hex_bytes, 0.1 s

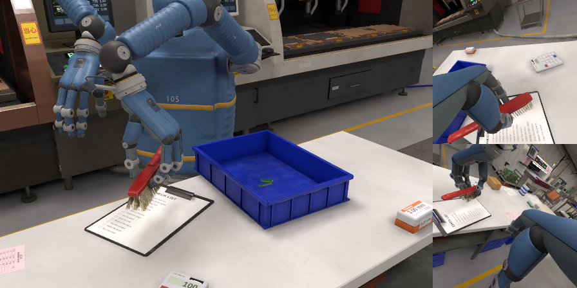R -417 479 1337, 0 100 0, -18 0 -98, 154, tips 26 -17 196, 37 167 198, 7 168 200, -22 168 194. L -191 520 1027, -23 97 -2, -95 -22 24, 32, tips 26 -46 198, 36 -103 199, 7 -103 199, -21 -101 194. Camera 676, 0 39 92, 100 1 0

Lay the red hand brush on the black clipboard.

7FF8008008008008000008008008008008008008008008008008008007F37E1871814806802E45800800800800800800800800800800800800
